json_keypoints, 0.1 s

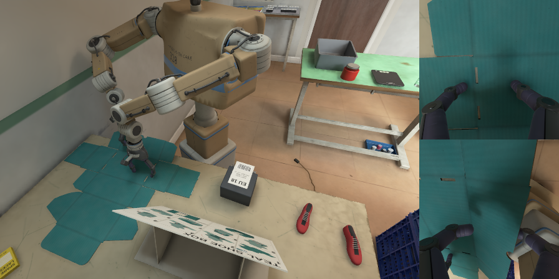R 356 -145 35, 9 29 -95, -87 -45 -21, 50, tips 0 -32 130, 0 35 132. L 413 41 18, 12 7 -99, 49 -87 0, 74, tips 0 45 146, 0 -45 146. Base. Camera 527 646 735, -46 -54 -70, -74 67 -3
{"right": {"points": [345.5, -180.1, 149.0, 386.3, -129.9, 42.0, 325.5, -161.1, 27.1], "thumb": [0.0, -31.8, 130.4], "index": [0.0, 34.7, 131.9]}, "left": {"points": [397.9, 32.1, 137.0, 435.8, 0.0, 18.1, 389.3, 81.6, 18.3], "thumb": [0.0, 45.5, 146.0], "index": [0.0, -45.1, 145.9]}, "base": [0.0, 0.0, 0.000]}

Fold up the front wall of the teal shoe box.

{"right": {"points": [367.8, -162.6, 177.4, 397.8, -118.4, 66.5, 349.8, -143.4, 57.1], "thumb": [0.0, -32.2, 130.8], "index": [0.0, 30.1, 130.1]}, "left": {"points": [396.5, 34.4, 126.6, 434.9, 0.7, 8.2, 388.2, 82.8, 7.3], "thumb": [0.0, 45.1, 146.2], "index": [0.0, -45.1, 147.9]}}
